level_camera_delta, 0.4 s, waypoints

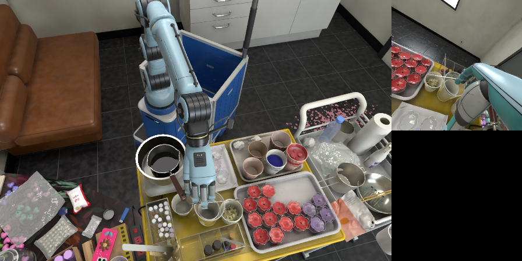R 38 751 306, 6 100 1, 6 0 -100, 114, tips 20 -36 136, 25 104 149, 4 122 151, -16 100 145, -33 89 130. Camera 1784, 0 83 56, 100 0 0

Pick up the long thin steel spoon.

R500500500t500499500i501501501m500496501r502500499l500500500
